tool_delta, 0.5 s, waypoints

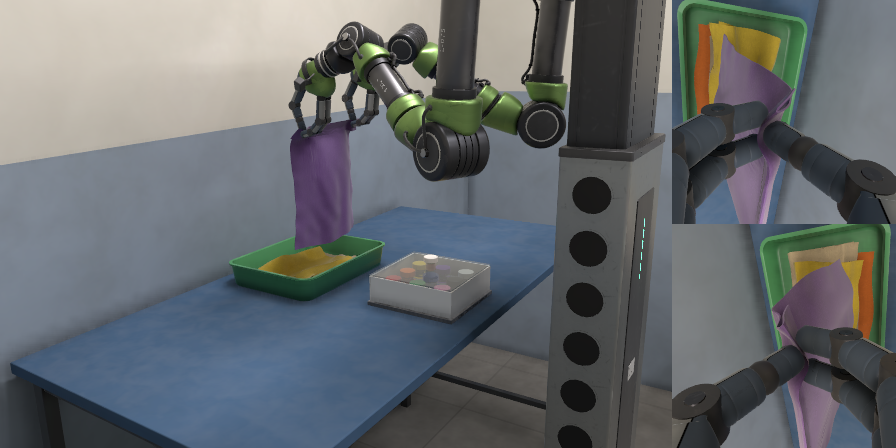R 35 163 1621, -34 90 26, 69 43 -58, 0, tips 0 3 141, 12 16 145, -12 17 145. L -82 163 1464, -34 91 25, -77 -42 48, 0, tips 0 -3 142, 12 -18 145, -12 -18 146. Base. Camera 555, -1 26 97, 100 3 0

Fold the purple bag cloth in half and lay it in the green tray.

R499499500t500514490i500487495m500485495 L501501501t500484490i500515494m500516494 B500500500
